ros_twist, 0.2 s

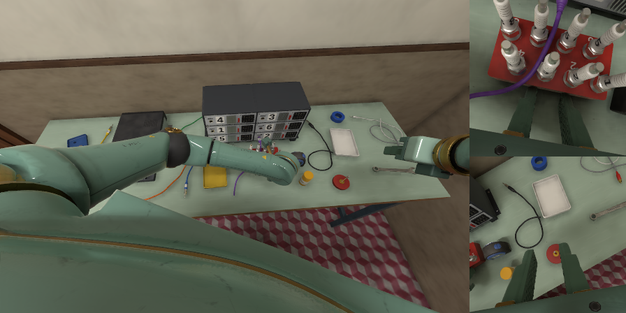R 460 -278 1064, 57 7 -82, 11 -99 -1, 28. L 448 15 825, 44 19 -87, 41 -91 1, 27. Base. Camera 107 22 1431, 49 17 -86, 33 -94 0

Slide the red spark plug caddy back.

right_twist: {linear: {x: 0.000, y: 0.000, z: 0.000}, angular: {x: 0.00, y: 0.00, z: 0.00}}
right_gripper: {position: 0.028}
left_twist: {linear: {x: -0.027, y: -0.011, z: 0.059}, angular: {x: 0.00, y: 0.00, z: 0.00}}
left_gripper: {position: 0.027}
cmd_vel: {linear: {x: 0.000, y: 0.000}, angular: {z: 0.00}}
